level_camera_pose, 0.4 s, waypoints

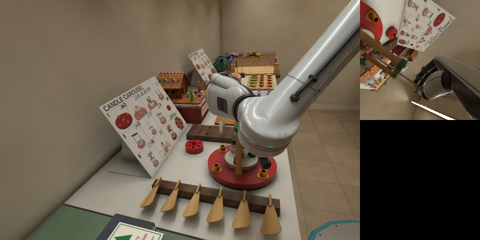R 160 200 615, 55 -1 84, -84 5 55, 1, tips 21 54 176, 33 76 178, 9 76 178, -14 61 79, -31 59 72. Base. Camera 485, -4 41 91, 100 10 0
R540550404555499584416505555001t500500500i500500500m500500500r500500500l500500500 B500500500

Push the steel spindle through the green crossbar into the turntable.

R540554404555500584416505555000t503515495i498492497m500493497l501500500
